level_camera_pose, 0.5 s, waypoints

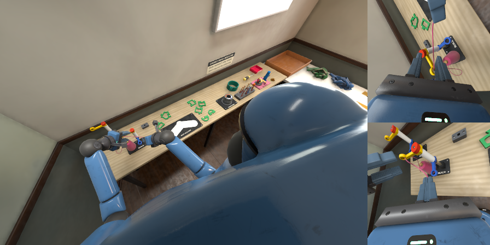R -242 691 337, -71 65 26, 66 50 56, 0. L -342 649 340, 20 74 64, -27 67 -69, 35. Base. Camera 895, 0 83 56, 100 0 0
R439673334429565526566550556000 L415662335520574564473567431035 B500500500

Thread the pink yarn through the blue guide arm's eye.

R457670340420560502557574537000 L432666334498565576500576435035
